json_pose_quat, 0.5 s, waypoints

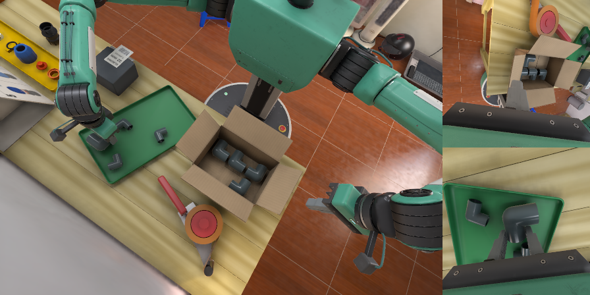R 641 -278 40, 0 1 -100, -4 -100 -1, 35. L 534 304 233, 0 -42 -91, 1 -91 42, 0. Base. Camera 751 117 767, -37 -11 -92, -54 83 12
{"right": {"position": [0.641, -0.278, 0.040], "rotation": [0.004, -1.000, 0.018, 0.002], "gripper": 0.035}, "left": {"position": [0.534, 0.304, 0.233], "rotation": [0.213, 0.977, 0.005, -0.002], "gripper": 0.000}, "base": [0.000, 0.000, 0.000]}

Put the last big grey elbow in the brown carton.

{"right": {"position": [0.624, -0.228, 0.127], "rotation": [0.004, -1.000, 0.019, 0.001], "gripper": 0.000}}
